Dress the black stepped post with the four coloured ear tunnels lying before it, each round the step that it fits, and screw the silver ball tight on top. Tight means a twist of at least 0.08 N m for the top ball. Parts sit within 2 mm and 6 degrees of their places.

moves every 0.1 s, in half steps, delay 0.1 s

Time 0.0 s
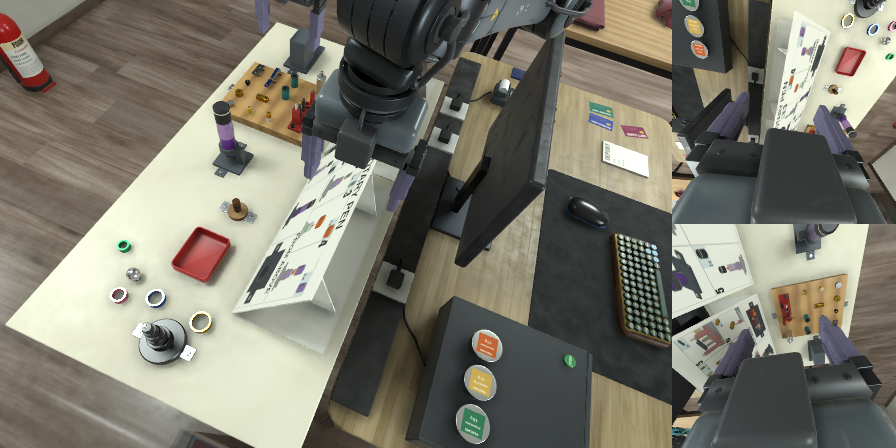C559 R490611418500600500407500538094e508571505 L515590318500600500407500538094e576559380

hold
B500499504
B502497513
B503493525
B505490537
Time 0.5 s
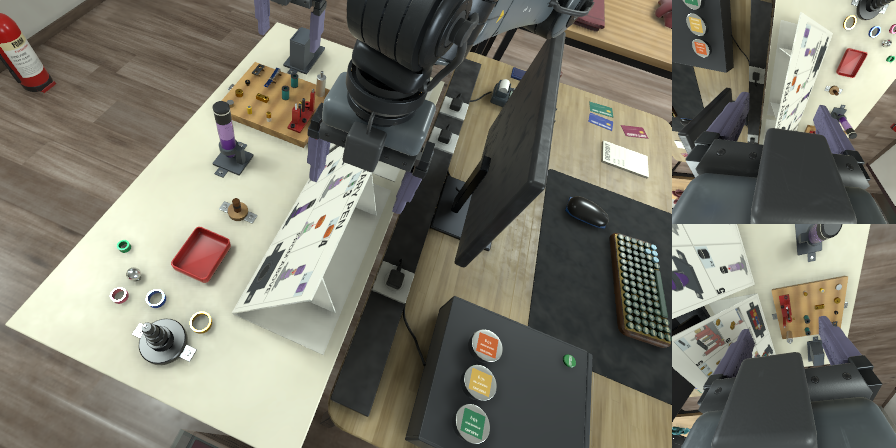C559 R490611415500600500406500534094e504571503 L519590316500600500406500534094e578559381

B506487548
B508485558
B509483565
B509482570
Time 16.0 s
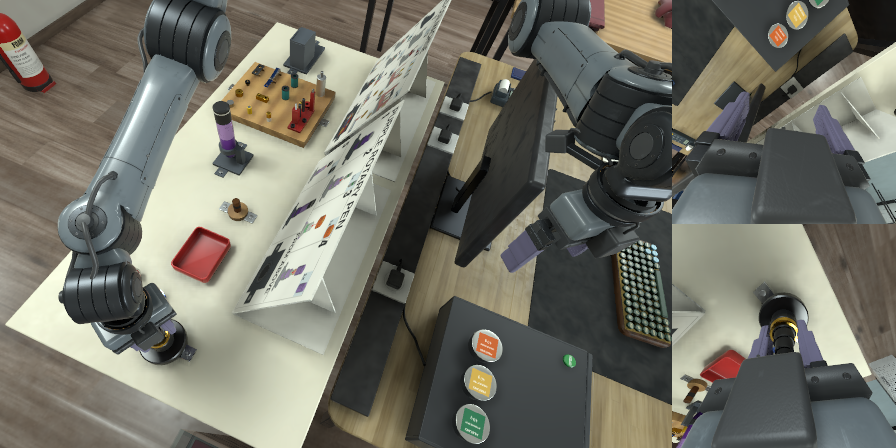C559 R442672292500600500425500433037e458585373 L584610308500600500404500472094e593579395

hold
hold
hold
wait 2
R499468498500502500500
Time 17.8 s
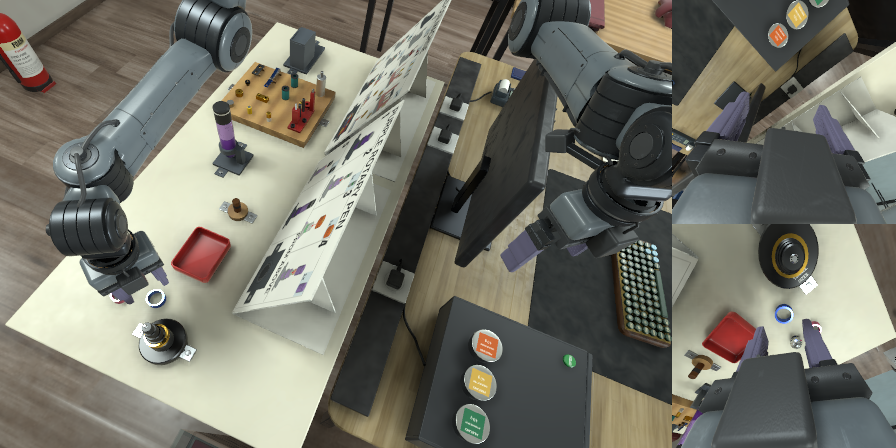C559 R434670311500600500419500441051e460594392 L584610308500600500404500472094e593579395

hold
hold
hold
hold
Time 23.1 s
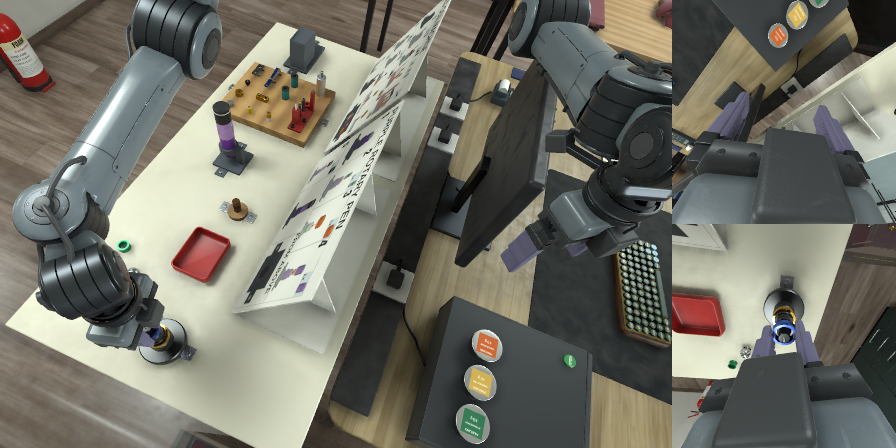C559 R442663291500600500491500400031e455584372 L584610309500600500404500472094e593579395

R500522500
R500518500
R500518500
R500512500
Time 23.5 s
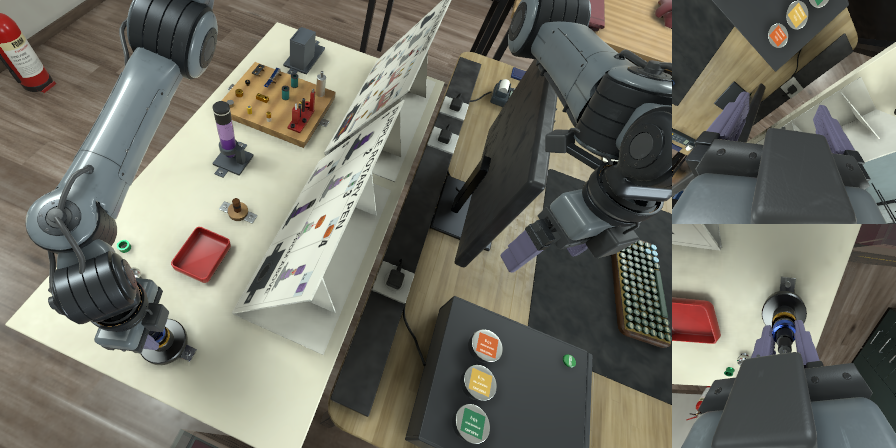C559 R442668291500600500491500400031e454583371 L584610309500600500404500472094e593579395

hold
hold
R500500500501500502515
hold
hold
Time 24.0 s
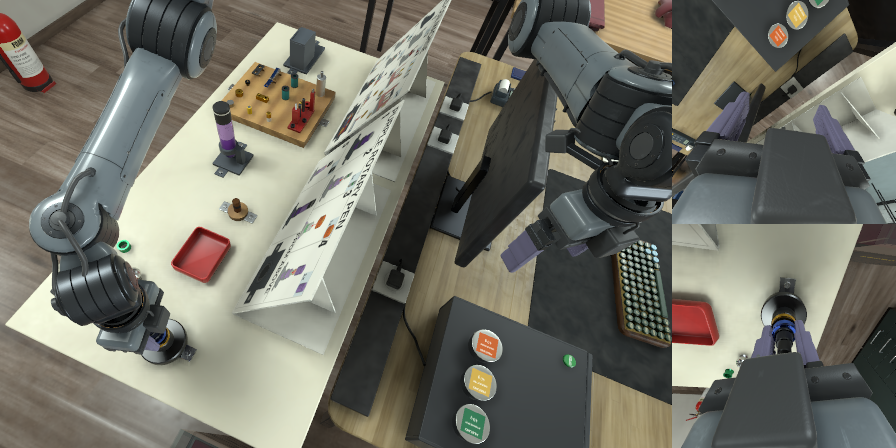C559 R442668291500600500491500400031e454583371 L584610309500600500404500472094e593579395

hold
hold
hold
hold
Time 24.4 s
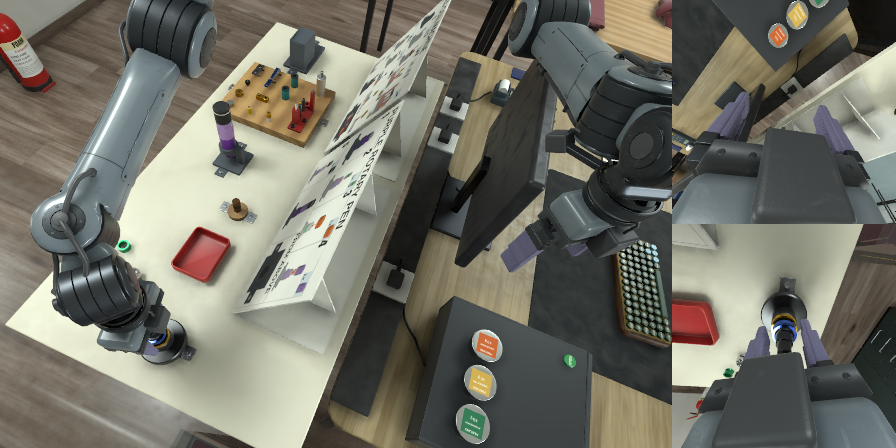C559 R442668291500600500491500400046e454583371 L584610309500600500404500472094e593579395

hold
R500470500499484498500
R498436501499468498500
R489418509500464500500
R474420521500462500500
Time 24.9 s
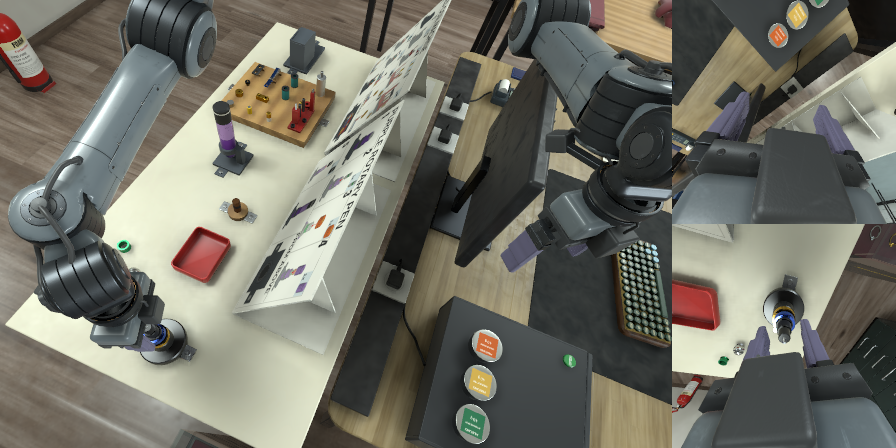C559 R441656292500600500509500400046e454583373 L584610308500600500404500472094e593579395

R450454542500462500500e498508516
R429492559502464499500e487514531
R426526567503462501500e465510540
R431548558501462502500e443500545
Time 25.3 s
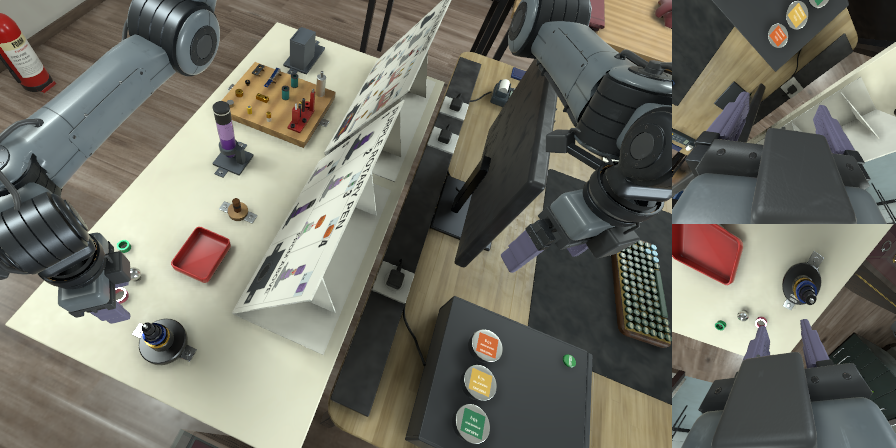C559 R426654305500600500541500409046e450586379 L584610309500600500404500472094e593579395

R442568547500464500500
R455578538500464500500
R473570524500464500500
R489552511500466500500
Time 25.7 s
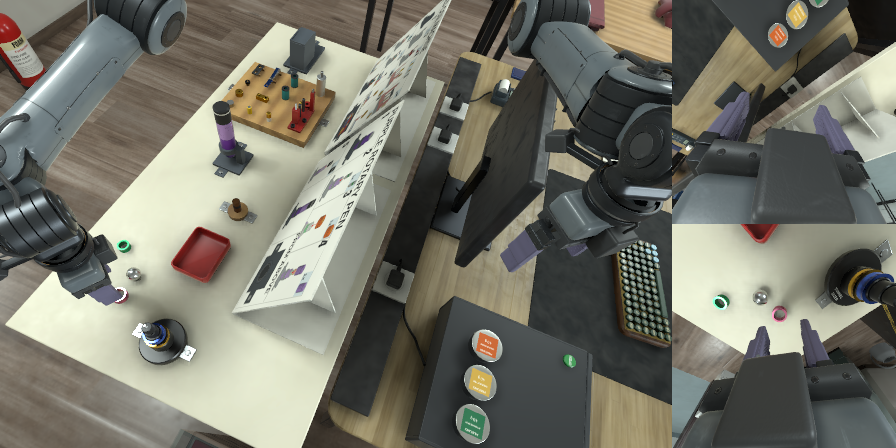C559 R418668312500600500562500421046e439583385 L584610309500600500404500472094e593579395

R496528502500478500500
hold
R500500500
hold
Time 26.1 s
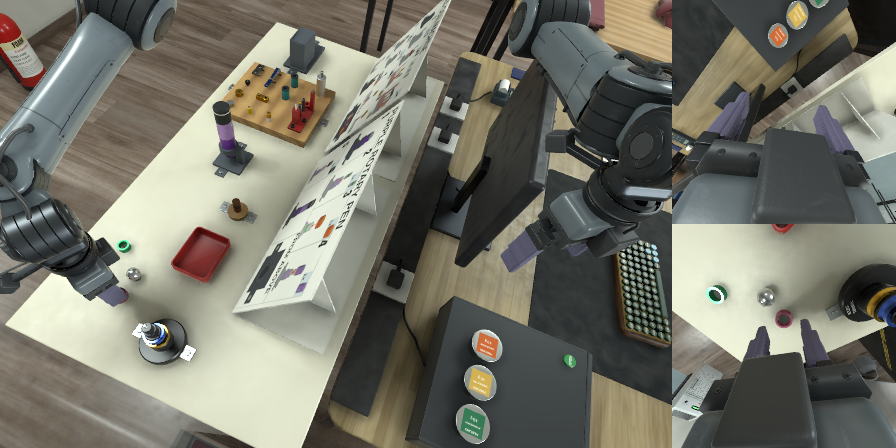C559 R417672312500600500569500428046e437582384 L584610309500600500404500472094e593579395

hold
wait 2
R500520500
R500540500
R502540499
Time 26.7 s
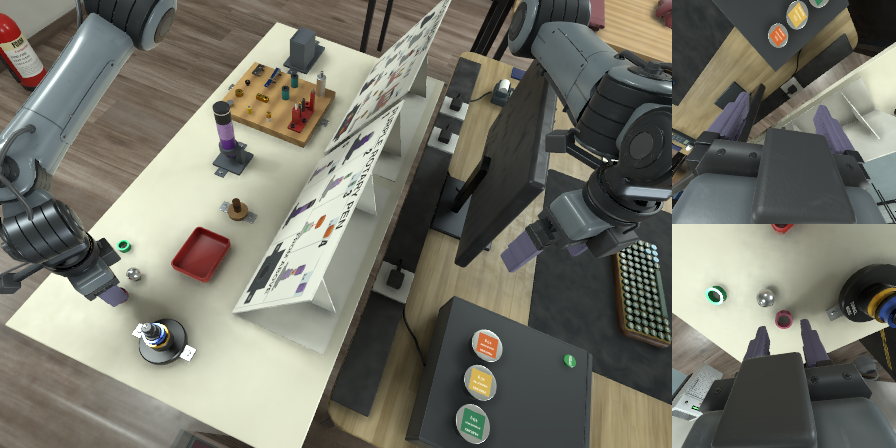C559 R417675312500600500569500428046e438581383 L584610309500600500404500472094e593579395

R500530500
R500522500
R498516501
R500510500
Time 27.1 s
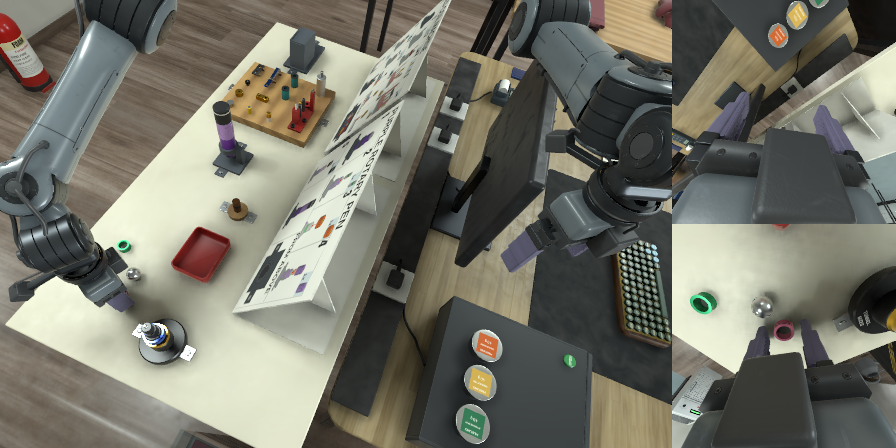C559 R417681312500600501569501428046e439581380 L584610309500600500404500472094e593579395

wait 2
R500500500500500500460
R500500500500500500460
R500500500500500500460
hold
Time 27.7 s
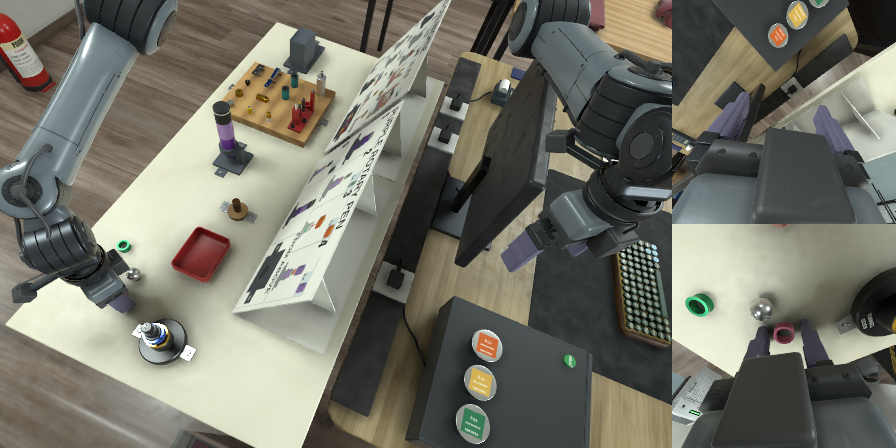C559 R417682312500600500569500428039e439581380 L584610309500600500404500472094e593579395

R501500502500500500461
hold
R500500500
hold
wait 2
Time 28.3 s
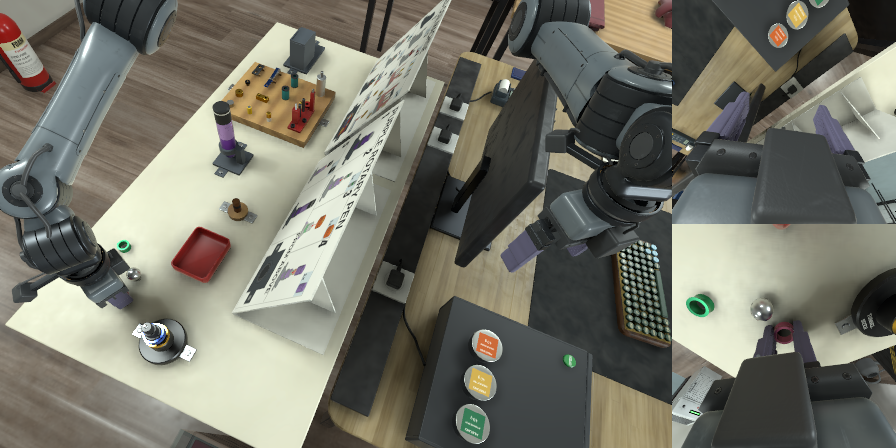C559 R417682312500600500569500428027e439581380 L584610309500600500404500472094e593579395

R502474499
R503446497
R511428489
R522422480e508506503
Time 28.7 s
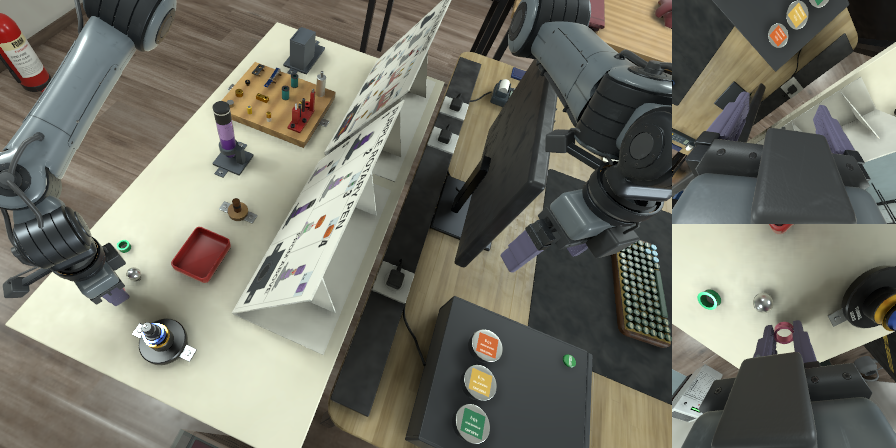C559 R418672311499600500569500428027e438582384 L584610309500600500404500472094e593579395

R534422473e521506487
R542428466e527502472
R548434459e535498460
R555442454e551502456
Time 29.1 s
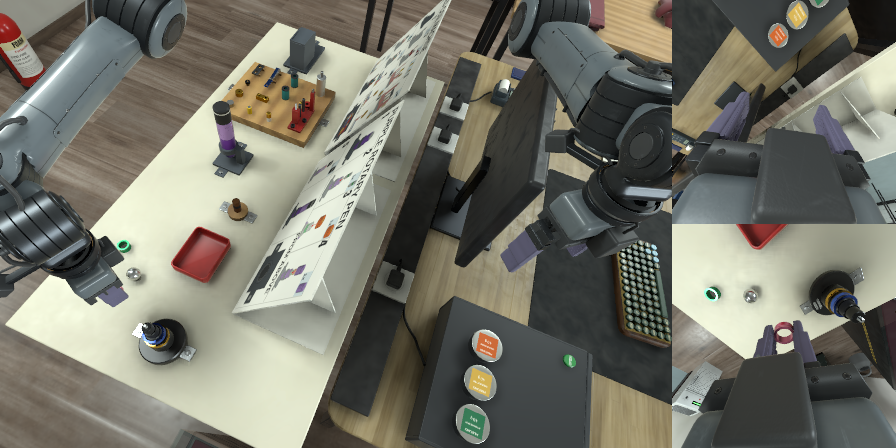C559 R427656304500600500569500428027e443583379 L584610309500600500404500472094e594579395

R561466449e558504461
R563488448e545500467
R552500457
R533504469
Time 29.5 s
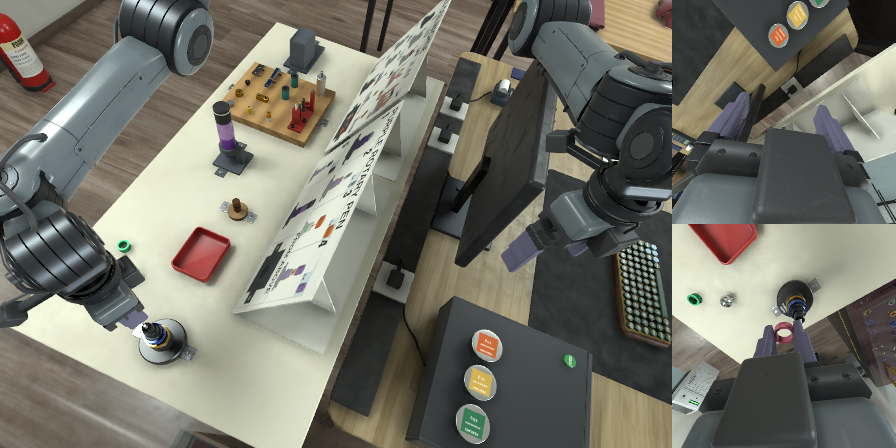C559 R440652293500600501569501428027e453582371 L584610308500600500404500472094e594579395

R516502485
R505502496
hold
hold
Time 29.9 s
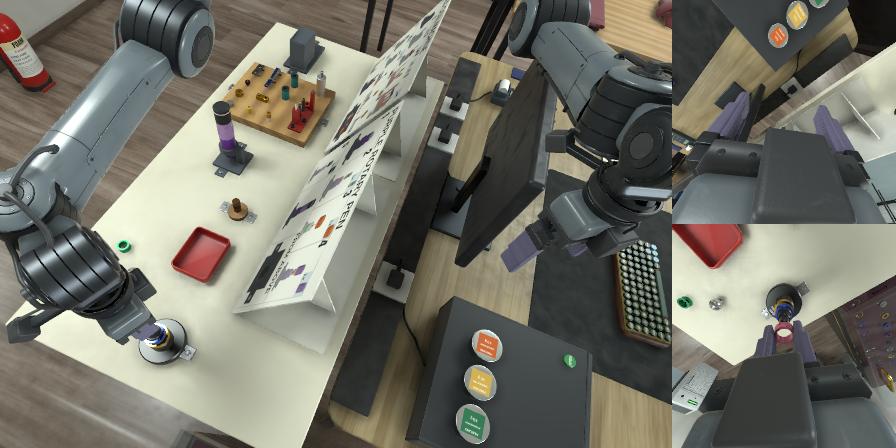C559 R442652291500600500569500428027e453582370 L584610309500600500404500472094e593579395

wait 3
R500522500
R502542499
R501540502
R500526500497500499500
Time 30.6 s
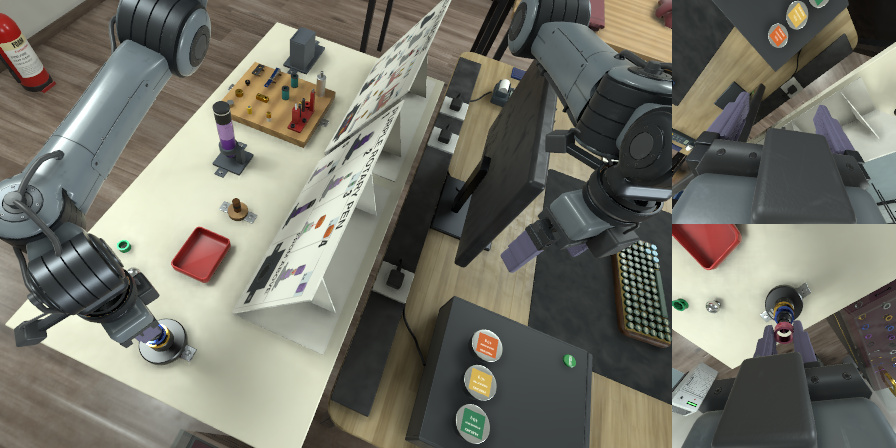C559 R442658291500600501569501428027e451581370 L584610309500600500404500472094e593579395

R498520501
R498518501
R500518500
R500516500
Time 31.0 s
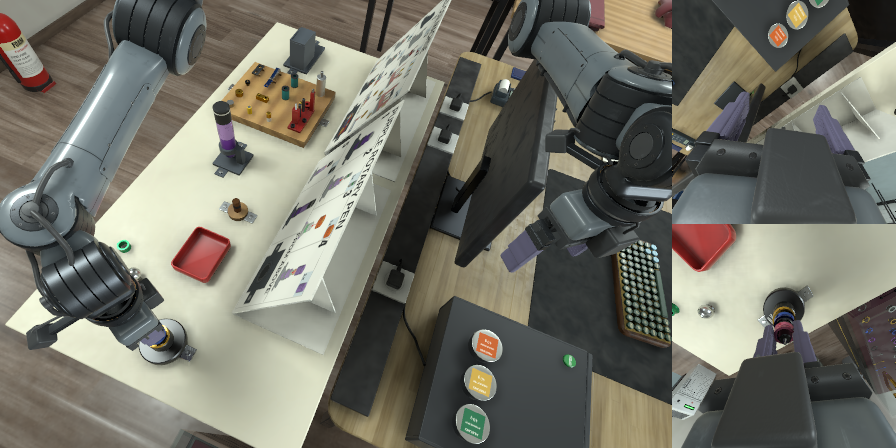C559 R442663291501600500569499428027e451581370 L584610309500600500404500472094e593579395

R500510500
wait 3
R500500500500500500514
hold
hold
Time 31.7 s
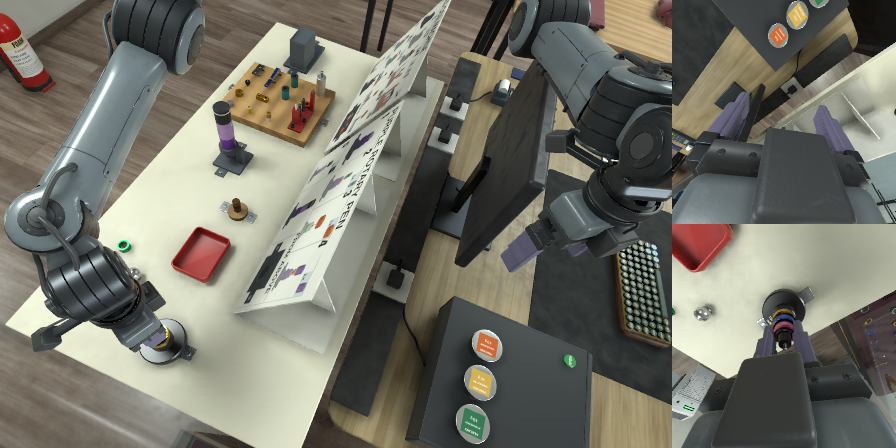C559 R442664291500600500569500428027e451580370 L584610309500600500404500472094e593579395

hold
hold
hold
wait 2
R502474499
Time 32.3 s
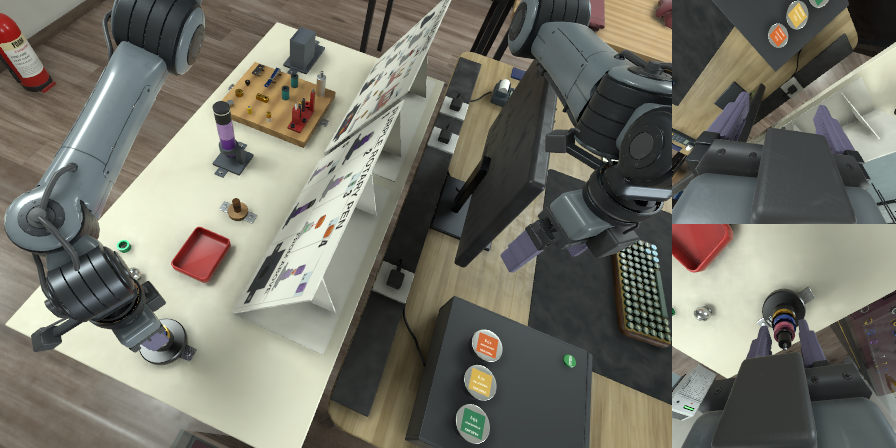C559 R442664291500600500569499428041e451580370 L584610309500600500404500472094e593579395

R501446502
R490434517e514514514
R476440538e529526523
R462466561e538536536
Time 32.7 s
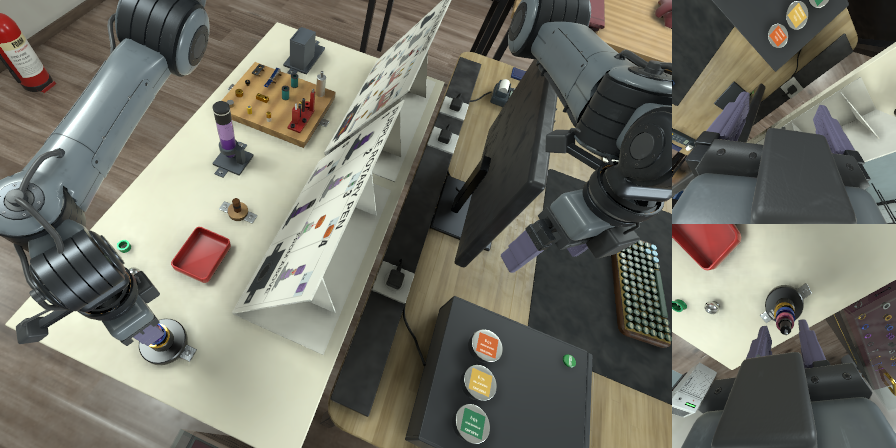C559 R440653294500600499569499428041e454584374 L584610308500600500404500472094e593579395

R454496577e539540549
R450514583e531538556
R449524581e521532558
R450530579e509526559
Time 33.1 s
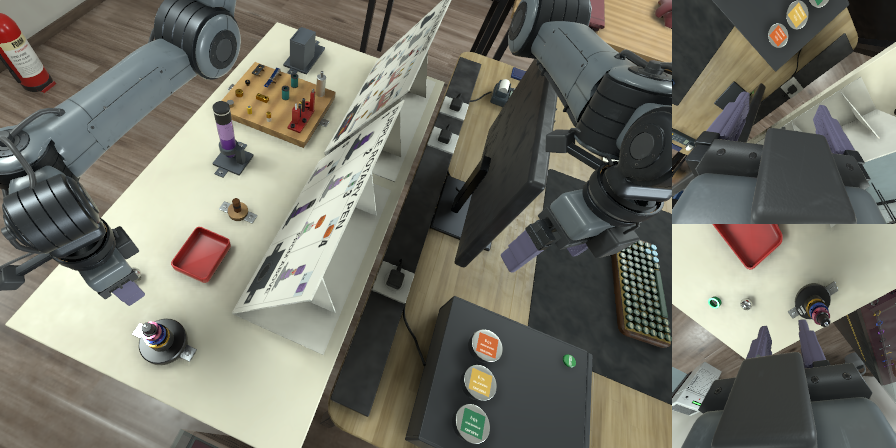C559 R430652310501600499569499428041e461592385 L584610309500600500404500472094e593579395

R452534578e495520558
R453534575
R452536573
R456544567
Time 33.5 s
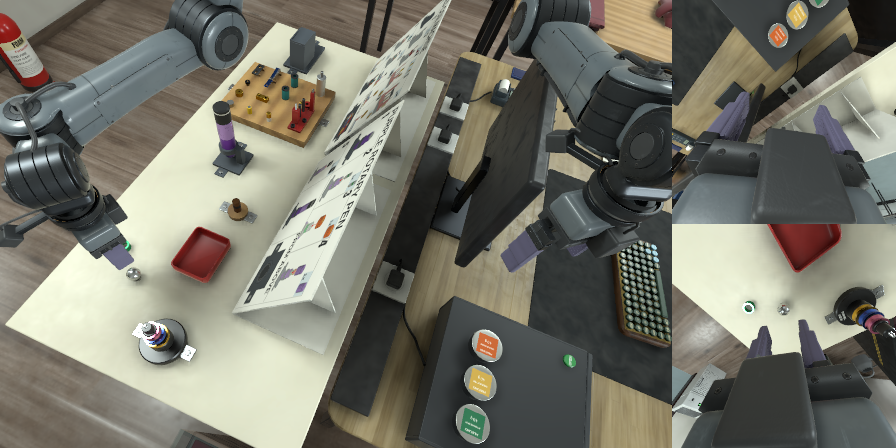C559 R420659327501600500569499428041e458595398 L584610309500600500404500472094e593579395

R461552559
R476550538
R490542517
R497524503
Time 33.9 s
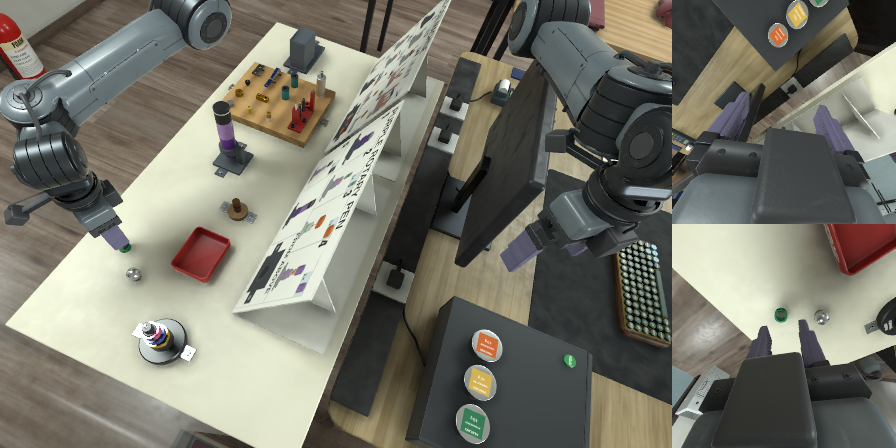C559 R413670338500600500569500428041e450594408 L584610309500600500404500472094e593579395

hold
hold
hold
hold
hold
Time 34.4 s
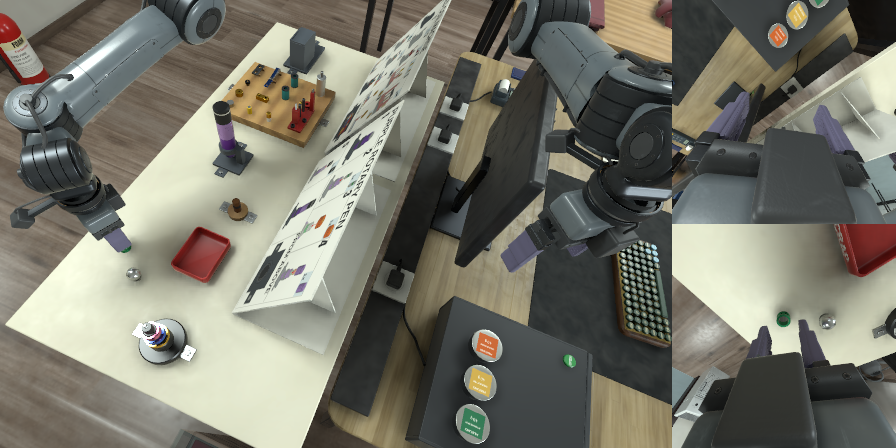C559 R412672338500600500569499428041e449594408 L584610309500600500404500472094e593579395

hold
R502522499
R502540499
R499538503
R498528501
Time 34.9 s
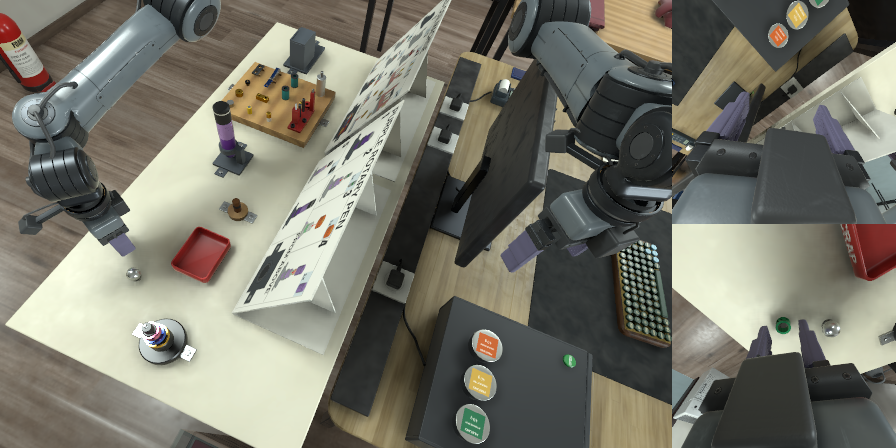C559 R412678338500600500569500428041e446593408 L584610309500600500404500472094e593579395

R500524500501500502500
R500518500
hold
R498502501
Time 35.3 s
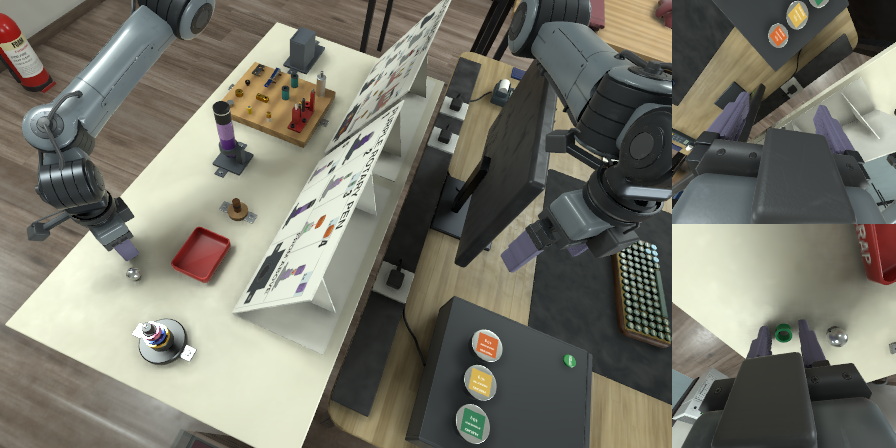C559 R412682338500600500569501428041e445593408 L584610309500600500404500472094e593579395

R500500500500500500460
hold
hold
hold
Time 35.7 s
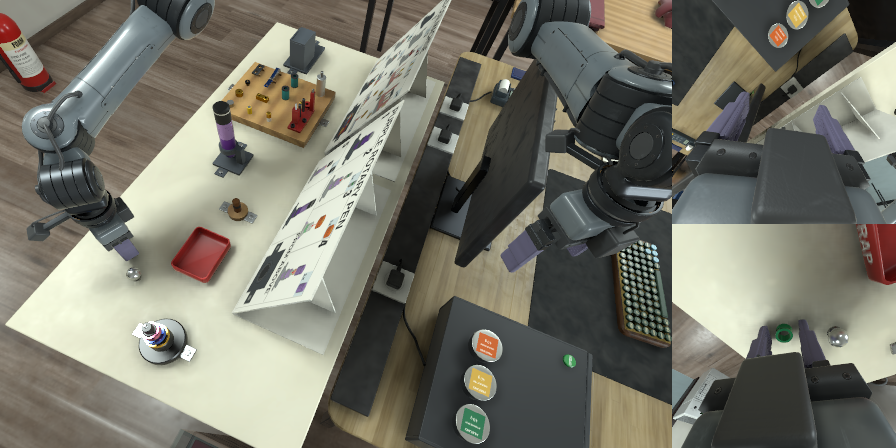C559 R412682338500600500569501428031e445593408 L584610309500600500404500472094e593579395

hold
hold
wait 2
R503472497e516508502
R505442491e529512497
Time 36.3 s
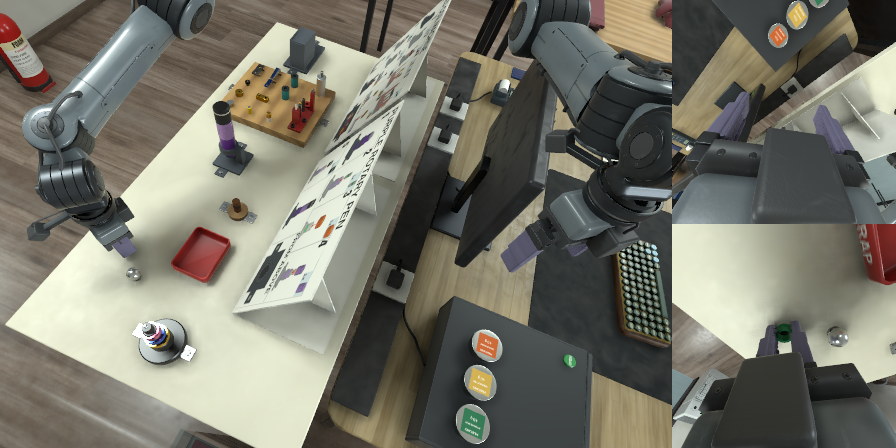C559 R412681338500600501569501428022e446593408 L584610309500600500404500472094e593579395

R517430472
R531432449
R543438431
R547446425
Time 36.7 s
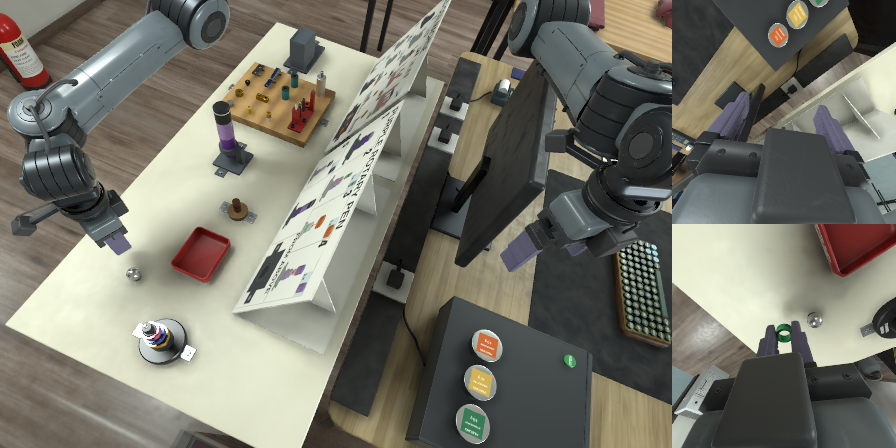C559 R417667330499600500569500428022e454595400 L584610309500600500404500472094e594579395

R549450424
R547452425
R548456422
R550462421
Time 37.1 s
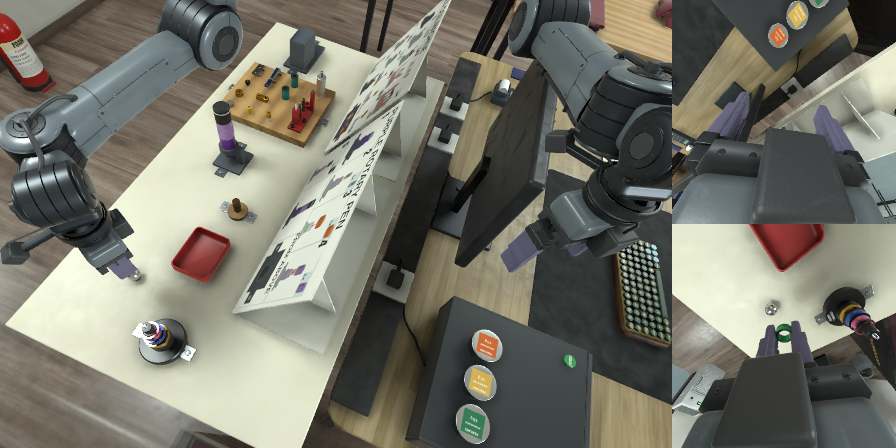C559 R428656313500600500569501428022e460592386 L584610309500600500404500472094e594579395

R551476419
R549490420
R540500434
R529506454497500499500
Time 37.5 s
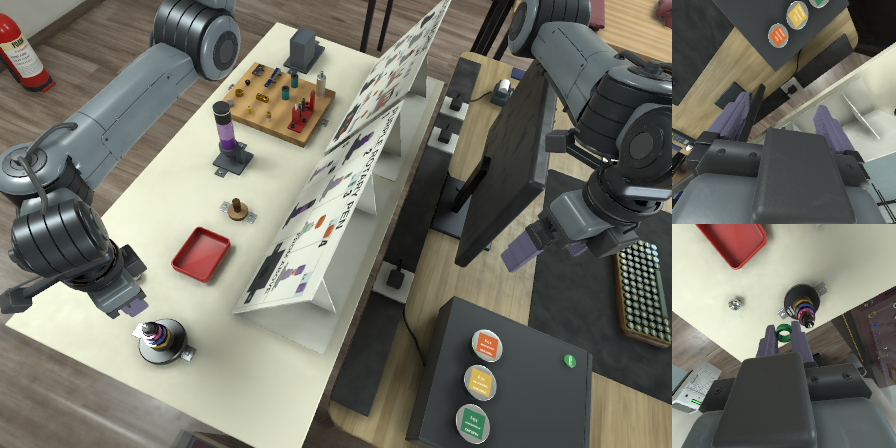C559 R439651296499600501569501428022e459586375 L584610308500600500404500472094e594579395

R515506479
R506504493
hold
hold
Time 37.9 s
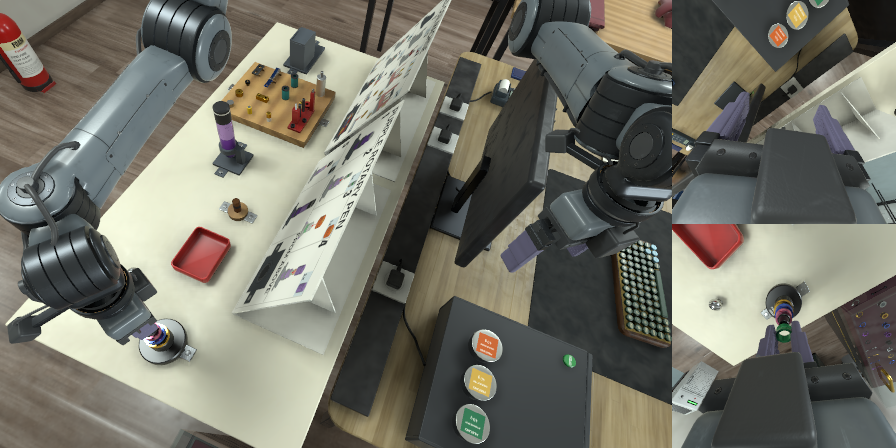C559 R442652291500600500569500428022e458585373 L584610309500600500404500472094e593579395

hold
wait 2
R499512503
R499526503
R499528503
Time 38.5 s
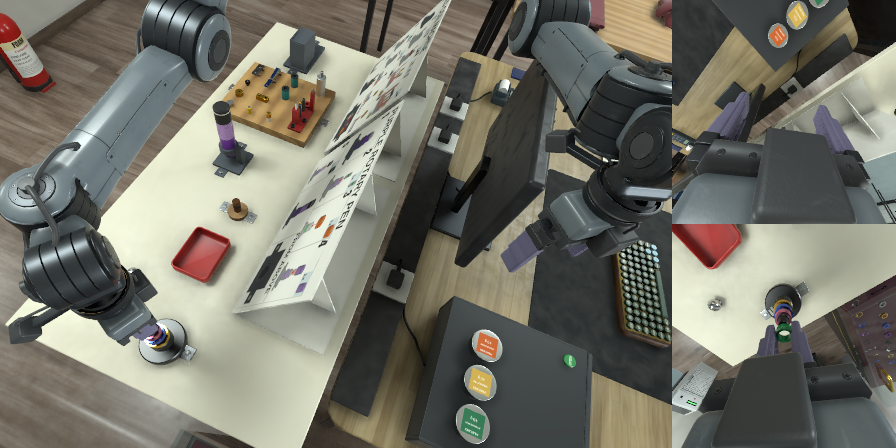C559 R442654291500600500569500428022e457585373 L584610309500600500404500472094e593579395

R500522500
R500520500
R500518500
R500510500
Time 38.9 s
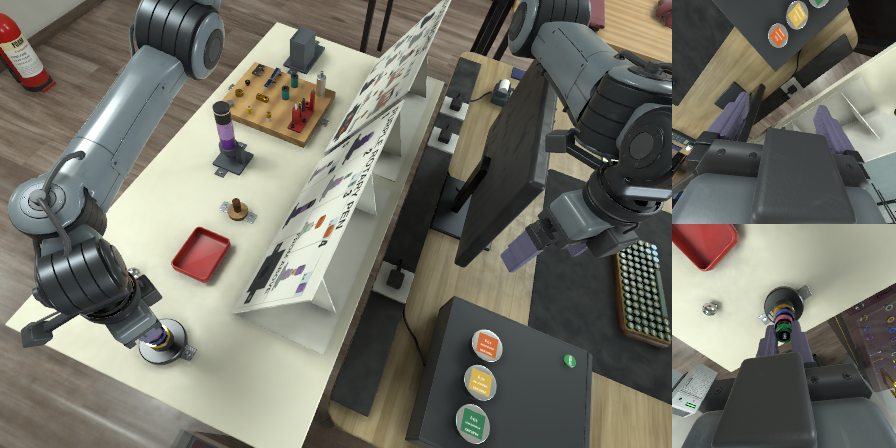C559 R442660291500600500569500428022e455584373 L584610309500600500404500472094e593579395

hold
hold
R500502500500500500522
hold
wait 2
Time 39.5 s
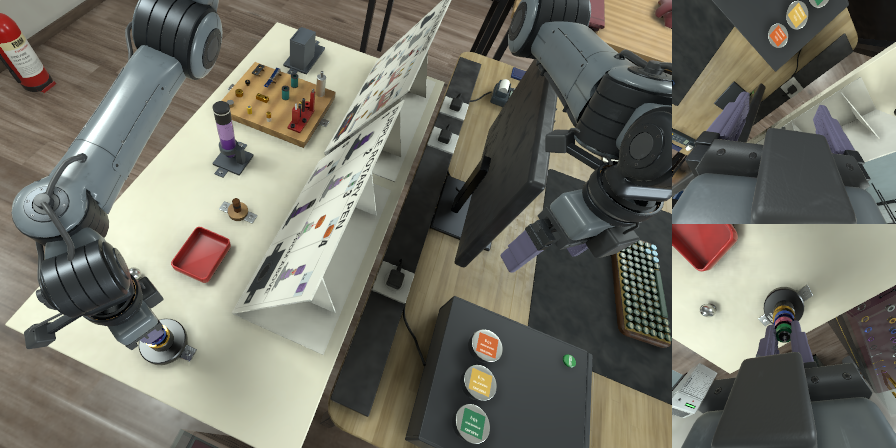C559 R442660291500600500569500428029e455584373 L584610309500600500404500472094e593579395

hold
hold
hold
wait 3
R499470503500490500500e512506502
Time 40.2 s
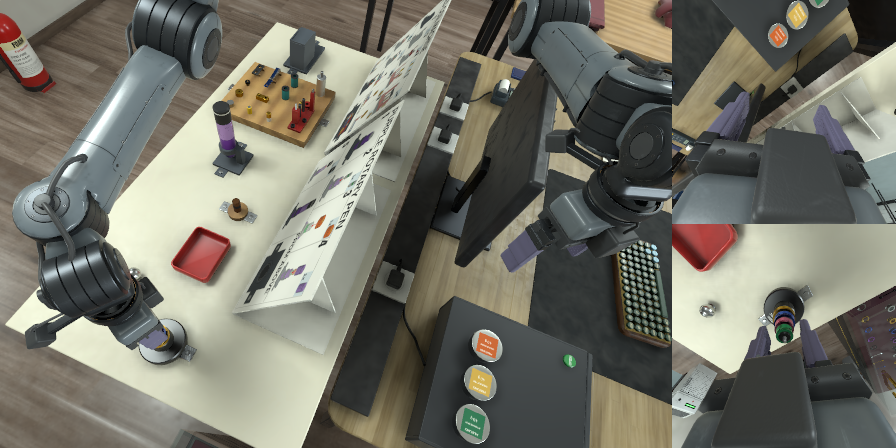C559 R442660291500600500569500428044e455584373 L584610309500600500404500472094e593579395

R495444509500478500500e517508504
R479450532500474500500e518514517
R459470560502474499500e517522530
R450498579502474499500e507524538
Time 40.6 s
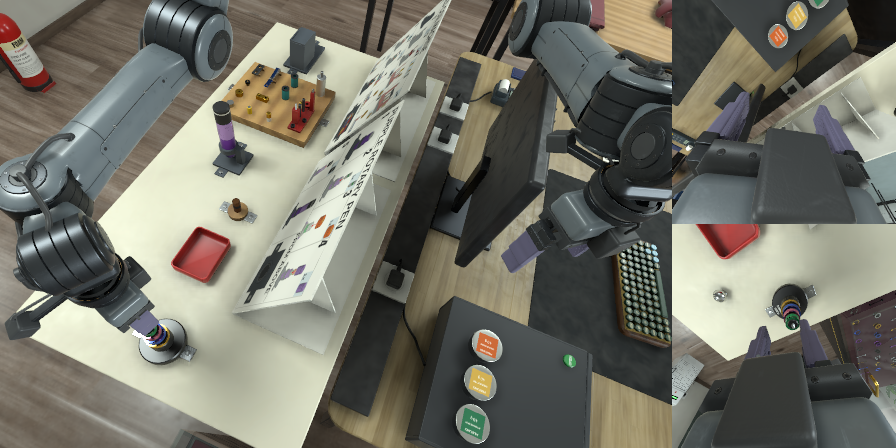C559 R437650298500600500581500441044e459588377 L584610308500600500404500472094e593579395

R449518581500474500500e497524546
R451536576500474500500e485520554
R455552570502474499500e466512559
R459564560503474501500e446502559
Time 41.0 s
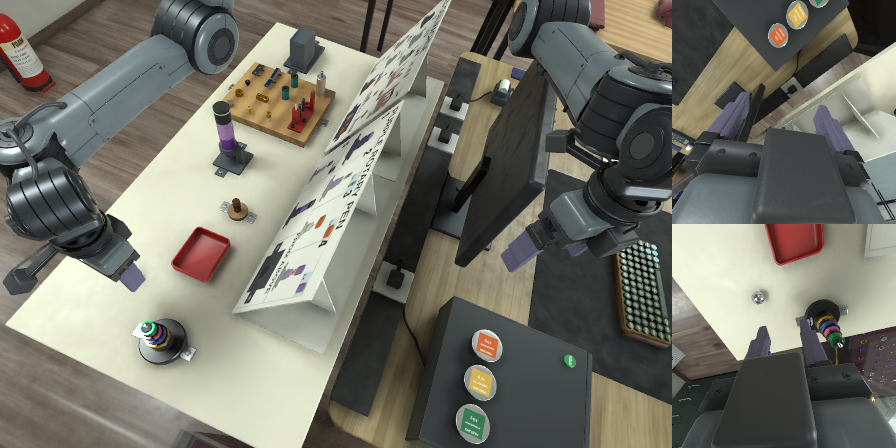C559 R427658315500600500591500458044e455592389 L584610309500600500404500472094e593579395

R466568548500476500500e442496554
R479560532500484500500e452492537
R491546515
R499526503
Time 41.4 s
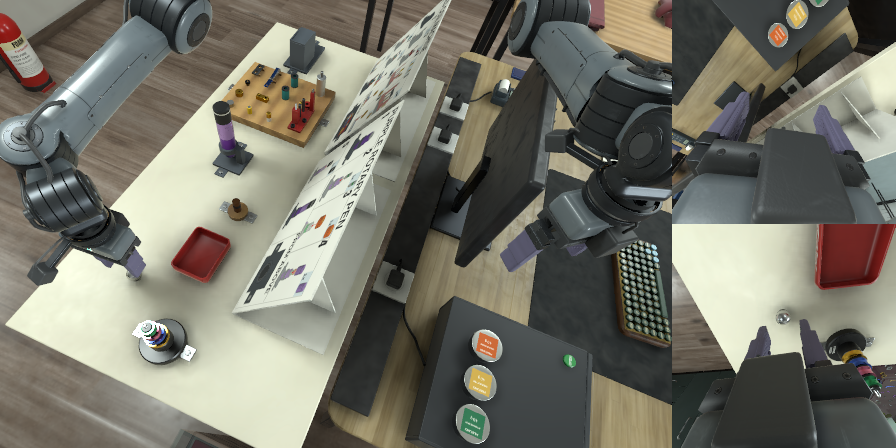C559 R422671322500600501595500470044e445590397 L584610309500600500404500472094e593579395

hold
R500500500
hold
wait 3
R500520500
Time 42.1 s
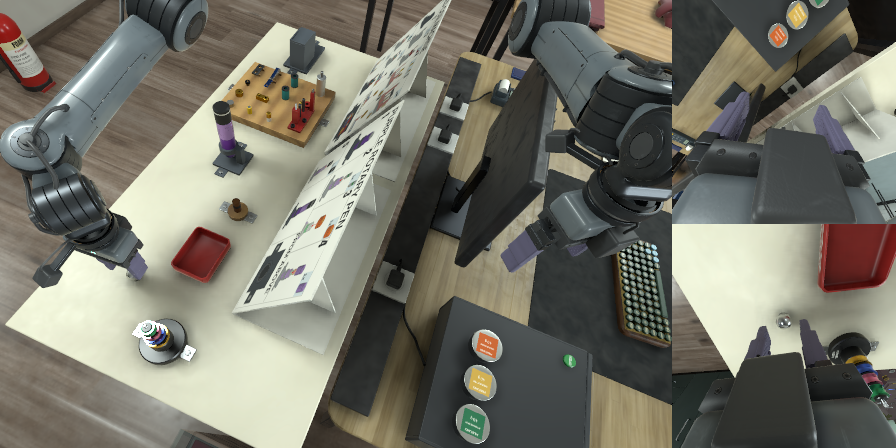C559 R422672322500600500595500470044e445590397 L584610309500600500404500472094e593579395

R500538500
R500538500
R500528500
R500522500
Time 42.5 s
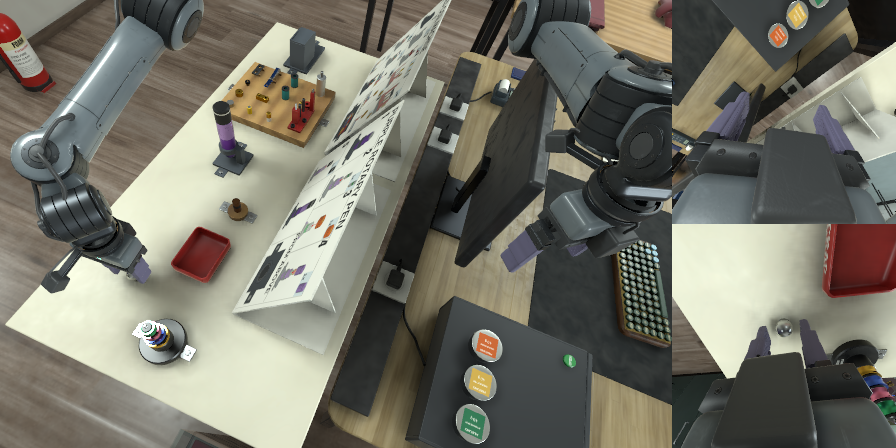C559 R422679322500600501595500470044e443589396 L584610309500600500404500472094e593579395

R498518501
hold
hold
hold
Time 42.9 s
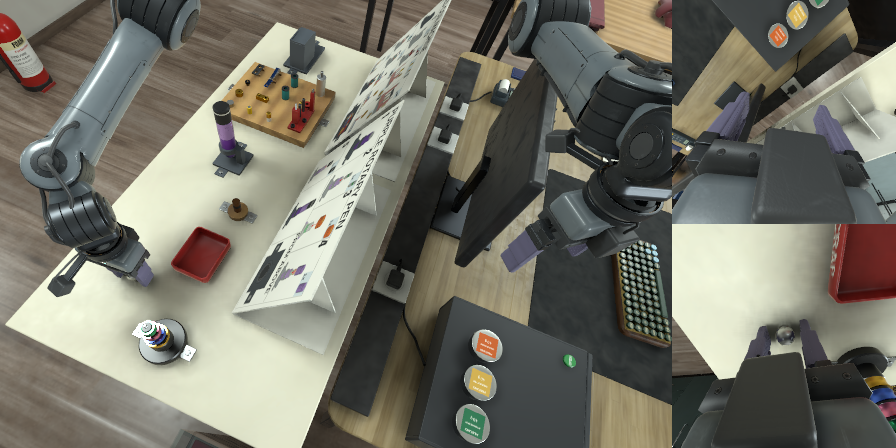C559 R421682323500600500595500470044e443589395 L584610309500600500404500472094e593579395

R502500499500500500460
R502500499500500500460
R500500500500500500460
hold
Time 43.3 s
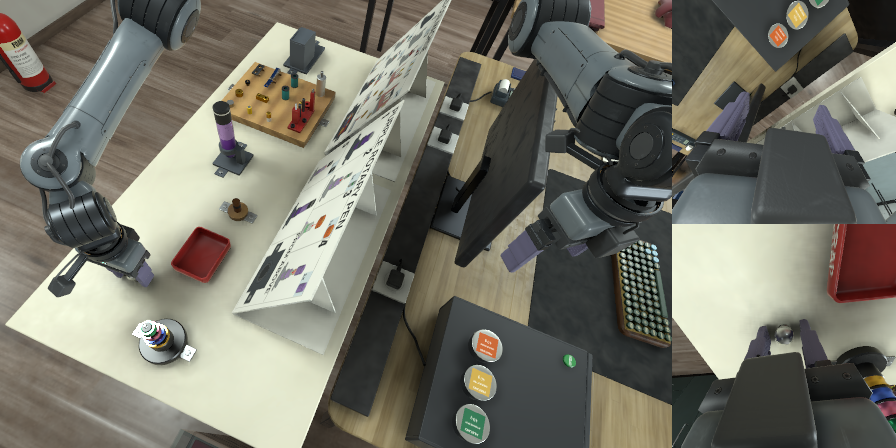C559 R421682322500600500595500470037e443589395 L584610309500600500404500472094e593579395

hold
R500500500500500500470
hold
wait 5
R501472497
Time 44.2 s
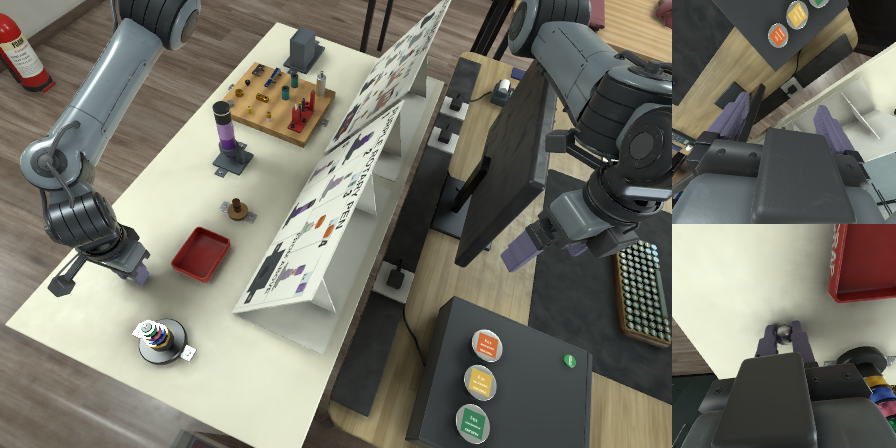C559 R421682323500600500595500470024e443589395 L584610309500600500404500472094e593579395

R504444494
R512428482500490500500e517506493
R523422467500478500500e523502471
R532424450500474500500e525496449
